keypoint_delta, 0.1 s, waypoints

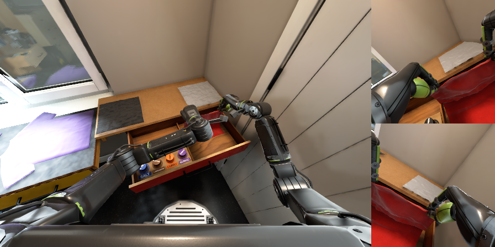R 194 477 508, -28 90 34, -32 -42 85, 0, tips 15 37 125, 25 46 124, 9 51 126, -10 43 56, -22 42 50. L 32 475 439, -2 89 45, 33 43 -84, 0, tips 13 -43 124, 23 -47 125, 6 -50 126, -10 -43 56, -22 -42 51. Base. Head 0 50. Camera 653, 0 77 64, 100 0 0

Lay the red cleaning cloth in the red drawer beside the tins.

R497505505501500500501500500t502524490i496491496m497488493r500500500l500500500 L498509510499501498498502498t504479490i497509496m499511493r500500500l501501500 B500500500 E501500
